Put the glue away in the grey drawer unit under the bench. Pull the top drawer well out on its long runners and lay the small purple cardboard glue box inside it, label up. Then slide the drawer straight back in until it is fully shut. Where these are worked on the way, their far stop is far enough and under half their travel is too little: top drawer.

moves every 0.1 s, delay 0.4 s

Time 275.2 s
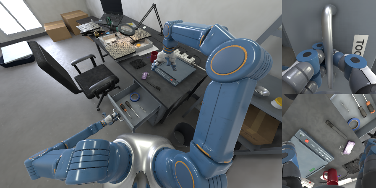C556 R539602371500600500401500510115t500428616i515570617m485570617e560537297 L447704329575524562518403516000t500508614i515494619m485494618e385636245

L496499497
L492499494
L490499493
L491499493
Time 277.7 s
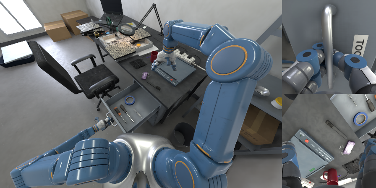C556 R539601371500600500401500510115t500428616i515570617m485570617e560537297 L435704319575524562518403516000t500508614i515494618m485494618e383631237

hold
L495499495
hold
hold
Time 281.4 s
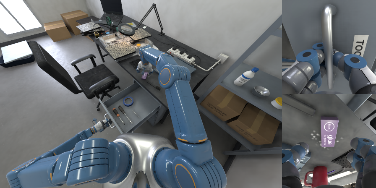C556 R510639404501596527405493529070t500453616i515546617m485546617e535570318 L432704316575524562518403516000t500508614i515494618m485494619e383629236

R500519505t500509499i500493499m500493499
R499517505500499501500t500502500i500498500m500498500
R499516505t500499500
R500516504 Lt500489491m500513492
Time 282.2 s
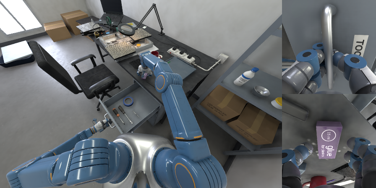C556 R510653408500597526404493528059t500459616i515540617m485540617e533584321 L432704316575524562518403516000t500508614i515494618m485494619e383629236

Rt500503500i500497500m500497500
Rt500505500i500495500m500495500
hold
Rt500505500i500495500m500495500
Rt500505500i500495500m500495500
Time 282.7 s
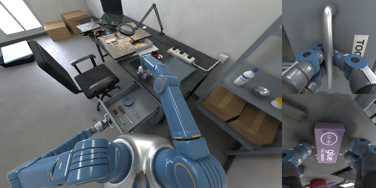C556 R510654408501597526404493528059t500458616i515540617m485540617e532587322 L432704317575524562518403516000t500508613i515494618m485494619e383630236

Rt500505500i500495500m500495500
Rt500505500i500495500m500495500
Rt500505500i500495500m500495500
Rt500505500i500495500m500495500
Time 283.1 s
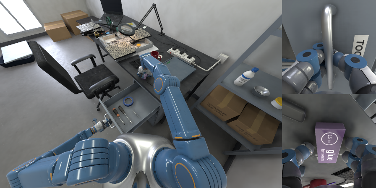C556 R510655408501597526404493528049t500463616i515535617m485535617e532587322 L432704317575524562518403516000t500508613i515494618m485494618e383630236

Rt500505500i500495500m500495500
Rt500505500i500495500m500495500
Rt500501500i500499500m500499500
Rt500503499i500498499m500498499
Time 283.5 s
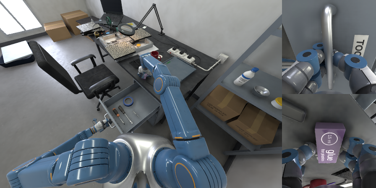C556 R510655408501597526404493528040t500467616i515530617m485530617e532587322 L432704317575524562518403516000t500508613i515494618m485494618e383630236

Rt500506497i500495498m500496498
Rt500508497i500494498m500494498
Ri500494498 Lt500490493i500513492m499513492
Rt500508498i500493498m500494498
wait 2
R499497499
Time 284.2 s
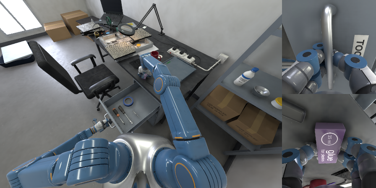C556 R510655408501597526404493528035t500470616i515527617m485527617e532587322 L432704317575524562518403516000t500508613i515494619m485494619e383630236

R499493499
R499488498
R499486496
R499486494t500506498i498492497
R499487493
R499491495m501497499
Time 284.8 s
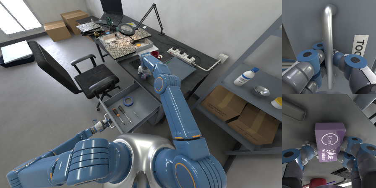C556 R510652408500597526404493528033t500471616i516528618m485525617e532585321 L432704316575524562518403516000t500508613i515494619m485494619e383630236

Li499514490m500514491
hold
hold
Li500512492
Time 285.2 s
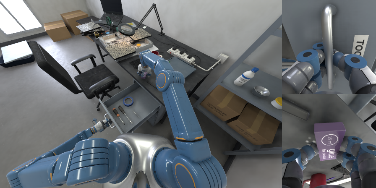C556 R509647406500597526404493528033t500471616i516528618m485525617e533579320 L432704317575524562518403516000t500508613i515494619m485494619e383630236

hold
R500499499
R500498499
Ri497492497
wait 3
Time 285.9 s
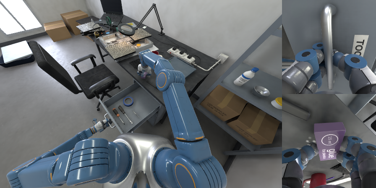C556 R509647406500597526404493528033t500471616i516528618m485525617e534578320 L432704317575524562518403515000t500508613i515495618m485494618e383630236

Rt500505498i496493497m501499500
hold
hold
hold
hold
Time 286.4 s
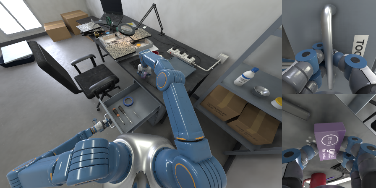C556 R509647406500597526404493528033t500471616i516528618m485525617e534578320 L432704317575524562518403515000t500508613i515495618m485494618e383630236

hold
Li499512493
hold
hold
hold
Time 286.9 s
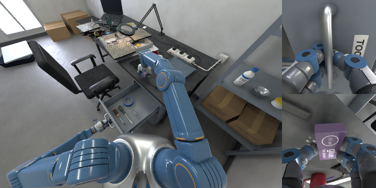C556 R509647406500597526404493528033t500471616i515528618m485525617e534578320 L432704317575524562518403515000t500508613i515495618m485494618e383630236

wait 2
Li499514491
hold
R500500498
R499502496
R498505494
R497507492
R497509493
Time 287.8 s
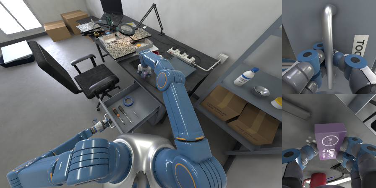C556 R509647406500597526404493528033t500471616i515528618m485525617e534578320 L432704316575524562518403516000t500508613i515494618m485494618e383630236

R497510494
R499509496
R500506498
R501505499i498492497
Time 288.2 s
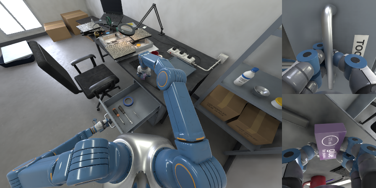C556 R508650403500597526404493528033t500471616i515528618m485525617e534575320 L432704317575524562518403516000t500508613i515494618m485494618e383630236

Rt500506498i498491497m501499500
Rt500507498m501498500
Ri499490496
hold
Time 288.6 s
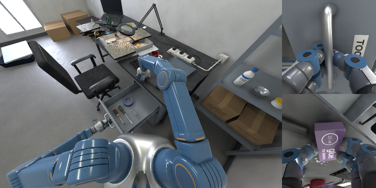C556 R507653402500597526404493528033t500471616i515528618m485524616e534575320 L432704317575524562518403516000t500508613i515494618m485494618e383630236

Rt500504499i500495499m500499500
Rt500500499i500500501m500500499
Rt500499500i500501500m500501500
Rt500498500i500502500m500502500
Rt500498500i500502499m500503500
Rt500497500i500503500m500504501
Rt500491500i500508500m500512501
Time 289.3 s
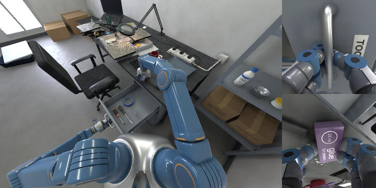C556 R508653402500597526404493528034t500470616i514529618m485525616e534576320 L432704317575524562518403516000t500508613i515494618m485494618e383630236

Rt500492500m500513501
Rt500495500i501506500m500509501
Rm500504500
hold
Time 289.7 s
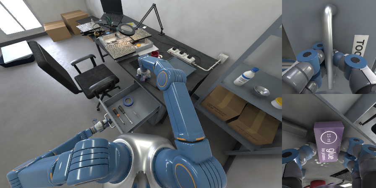C556 R508654402500597526404493528040t500467616i514531618m485528617e534576320 L432704317575524562518403516000t500508613i515495618m485494618e383630236

hold
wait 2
R500500500498499500500
R500500500496499500500
R500501501495500500500
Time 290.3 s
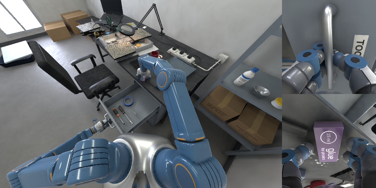C556 R508654402500597526404493528054t500461616i515538618m485537617e534576320 L432704317575524562518403516000t500508613i515495618m485494618e383630236

R500502500494500500500
R500502500493499500500
R500502500493499500500
R501502498495499500500
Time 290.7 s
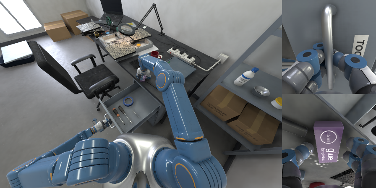C556 R508654402500598521404494528054t500461616i515538618m485538617e533581321 L432704317575524562518403516000t500508613i515494618m485494618e383630236

hold
hold
hold
Rt500502500i500496499m500497500
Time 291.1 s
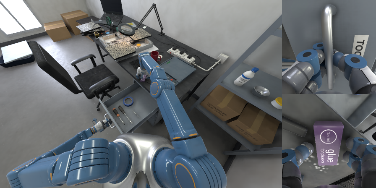C556 R508655402500599511404497527054t500461616i515538618m485538617e527597321 L432704316575524562518403516000t500508613i515495618m485494618e383630236

R500502499t500505500i500494499m500495500
hold
Ri500495500m500495500
R499502500t500505500i500496500m500495500
Ri500496500m500495500e502498500
Rt500505500i500496500m500495500e502497501
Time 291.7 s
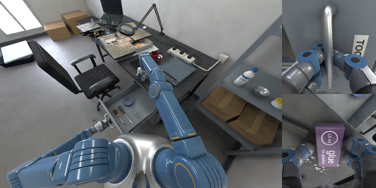C556 R508655402500599511404497527049t500463616i515535617m485535617e527598321 L432704317575524562518403516000t500508613i515494618m485494618e383630236

Rt500505500i500496500m500495500e502496501
Rt500505500i500496500m500495500e502496501
Rt500499500i500495500m500500499e502496501
Rt500502499i500499500m500498499e502496501
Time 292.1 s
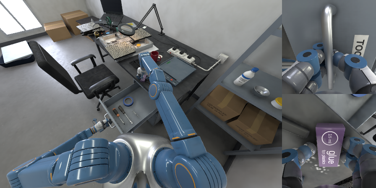C556 R508655402501599511404498527042t500466616i515531617m485530617e527598321 L432704317575524562518403516000t500508613i515495618m485494618e383630236

Rt500505498i500498499m500496498e502497501
Rt500509497i500496498m500494498e502496501
Ri500495498m500494498e502496501
Re502496501
Rm500494498e502496501
Re502495501 Lm500514490
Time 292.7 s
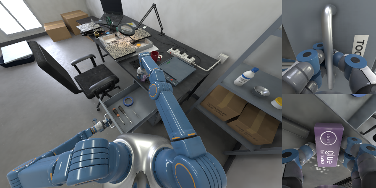C556 R508655402501599511404498527037t500468616i515527617m485527617e527598321 L432704317575524562518403516000t500508613i515495618m485494618e383630236

R499498500e503492501
R499494500e503490502
R500488500e501493499
R499484499e504485500 Lt500491494i499514491m500513492
R498483496e507471500
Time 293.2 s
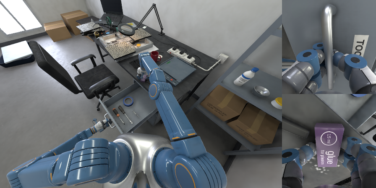C556 R508655402500599511404497527035t500469615i515527617m485527617e527597321 L432704317575524562518403516000t500508613i515495618m485495618e383630236

R498485494
R499490495
hold
hold
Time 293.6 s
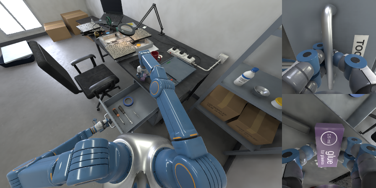C556 R507650401500599511404497527035t500469615i515527617m485527617e529590321 L432704316575524562518403516000t500508613i515494618m485495618e383630236

hold
R499498496500501500500
R497497492
R494495487501502500500
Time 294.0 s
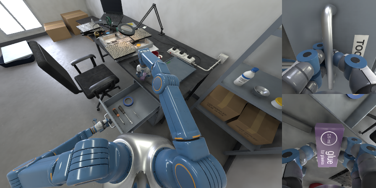C556 R507647400500599511404497527035t500469615i515527617m485527617e530585321 L432704316575524562518403516000t500508614i515494618m485494618e383630236

R491495481500504500500
R488495476500505501500
R486496472500506501500
R486497469500507500500
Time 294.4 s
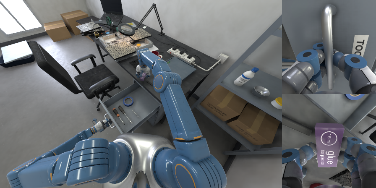C556 R505647397500599511404497529035t500469615i515527617m485527617e531577320 L432704316575524562518403516000t500508614i515494618m485494618e383630236

R486498468500507500500
R488501469500507500500
R491504470499508500500
R492506472499508500500
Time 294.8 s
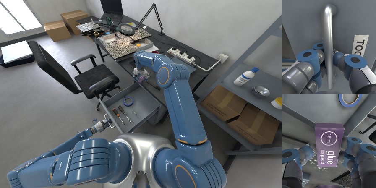C556 R500645386501599511407497537035t500469615i515527617m485527617e532563315 L432704316575524562518403516000t500508614i515494618m485494618e383630236

R493508475500508500500
R495512478500508500500
R497514481500508500500
R499517483500508500500
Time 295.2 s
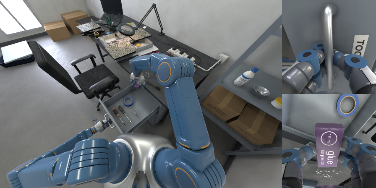C556 R495647373502599511412497548035t500469615i515527617m485527617e529554310 L432704316575524562518403516000t500508614i515494618m485494618e383630236

R499519484500508500500
R500523486500507500500
R501526489500507500500
R502530491500508500500
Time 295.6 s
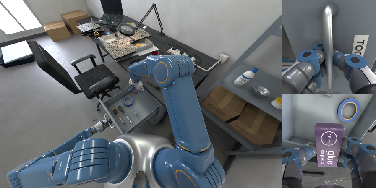C556 R493653364504599511419496559035t500469615i515527617m485527617e526552307 L432704317575524562518403516000t500508614i515494618m485494618e383630236

R502532492500508500500
R504534493500508500500
R505536494500508500500
R506540496500507500500 Lm500515490
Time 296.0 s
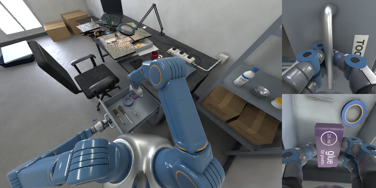C556 R493665359505599510427496568035t500469615i515527617m485527617e521556308 L432704317575524562518403516000t500508614i515494618m485494618e383630236

R506542497500506500500
R505541498i500494497
R504537500
R503532501
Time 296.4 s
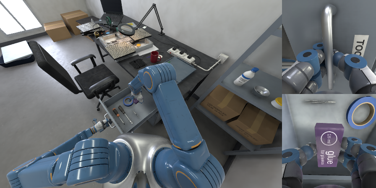C556 R495682357506599509435497576035t500469615i515527617m485527617e517566312 L432704317575524562518403516000t500508614i515494618m485494618e383630236

R502528501
R502520501
R502511501
R501504500
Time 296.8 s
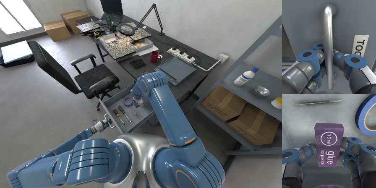C556 R497699357507599509437497578035t500469615i515527617m485527617e515580315 L432704316575524562518403516000t500508614i515495618m485495618e383630236

hold
hold
R500502500
R500506500500501500500
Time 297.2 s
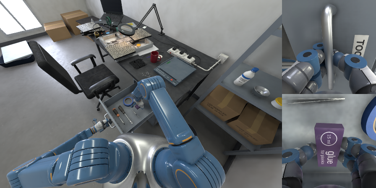C556 R498705357506599509437497578035t500469615i515527616m485527617e514585316 L432704316575524562518403516000t500508614i515495618m485495618e383630236

R501510500
R501512500
R501514500
R501515500
R501515499
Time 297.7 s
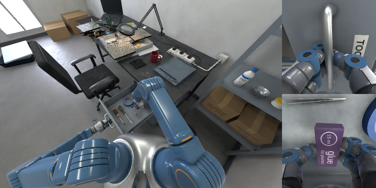C556 R498707357507599509438497578035t500469615i515527616m485527617e514588316 L432704317575524562518403516000t500508614i515495618m485495618e383630236

R501514500
R501511501
R501507501
hold
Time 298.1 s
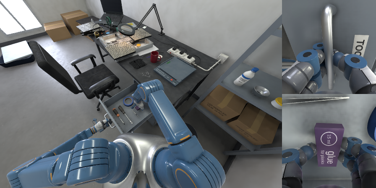C556 R498714358507599509438497578035t500469615i515527616m485527617e514594317 L432704317575524562518403516000t500508614i515495618m485495618e383630236

R500500499
hold
hold
R500501500t500505499i500496499m500496499
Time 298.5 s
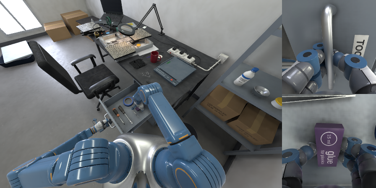C556 R498718358507599509438497578035t500469615i515527616m485527617e514598317 L432704316575524562518403516000t500508614i515495618m485495618e383630236

Rt500502500i500499500m500498500
Rt500499500i500501500m500501500
Ri500501500m500501500
Rt500498500i500502500m500502500
Rt500498500i500502500m500503500
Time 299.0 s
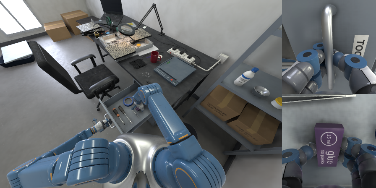C556 R498719358507599509438497578036t500469616i515527617m485527617e514599317 L432704317575524562518403516000t500508614i515495618m485495618e383630236

Rt500494500i500507500m500507500
Rt500489500i500512500m500513500
R500495499t500490500i500513500m500512500
R500490499m500509500
R500481500t500496500
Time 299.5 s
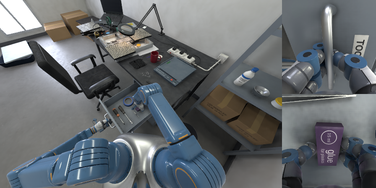C556 R498719358507599509438497578043t500465616i515530617m485531618e514599317 L432704317575524562518403516000t500508614i515495618m485495618e383630236

R500472500
R500465498
R501462497
R500460497
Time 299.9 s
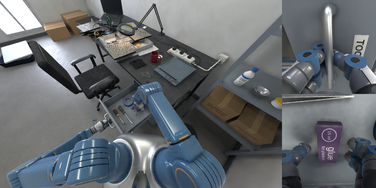C556 R498714358507599509438497578063t500456616i515542617m485542618e514594317 L432704316575524562518403516000t500508614i515495618m485495618e383630236

R499459497
R499459496
R500459496
R501458495
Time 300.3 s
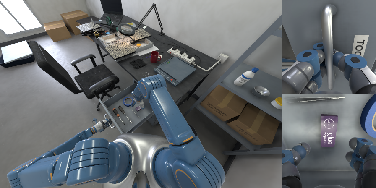C556 R498700357506599509438497578065t500455616i515543617m485543618e515583316 L432704317575524562518403516000t500508614i515495618m485495618e383630236

R500458494
R499459493
R499459492
R500459492
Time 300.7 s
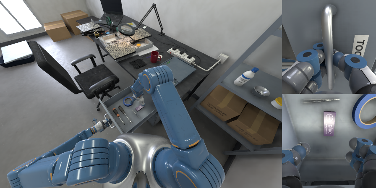C556 R498680355506599509438497578065t500455616i515543617m485543618e518563311 L432704316575524562518403516000t500508614i515495618m485495618e383630236

R500460491500500500500
R500464491
R500469493
R500478496
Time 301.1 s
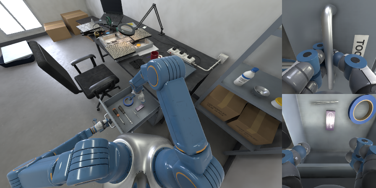C556 R498662352506599509438497578065t500455616i515543617m485543618e522549304 L432704317575524562518403516000t500508614i515495618m485495618e383630236

R500486497
R500493499
hold
hold
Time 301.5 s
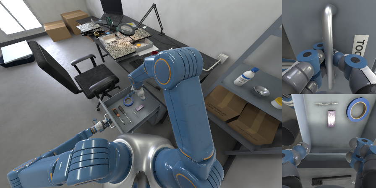C556 R498649349506599509438496578065t500455616i515543617m485543618e525541298 L432704317575524562518403516000t500508614i515495618m485495618e383630236

hold
L500497500
L502498501
L505498503
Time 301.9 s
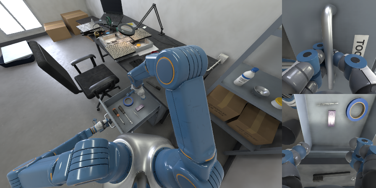C556 R498647349506599509438497578065t500455616i515543617m485543618e526540297 L432704317575524562518403516000t500508614i515495618m485495618e383630236

L508497505i500514490m500513491
L510497508m500512492
L512497510t500494496
L515497512i499512492
L517497514
L519497515
